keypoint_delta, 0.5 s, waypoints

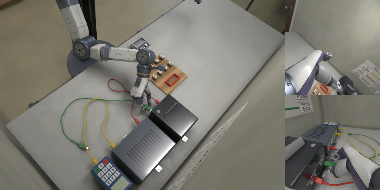R 138 929 477, 44 80 -40, -68 0 -73, 6, tips 16 32 124, 16 60 125, 6 45 63, -10 43 56, -22 42 51. L 267 601 835, 1 30 -95, -100 -5 -2, 96, tips 15 12 123, 21 -106 124, 4 -106 125, -13 -107 122, -28 -104 102. Camera 978, 11 86 50, 99 -13 0

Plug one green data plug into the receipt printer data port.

R498500499497500495506500504t501508498i501493498m500500500r500500500l501499500 L500500500
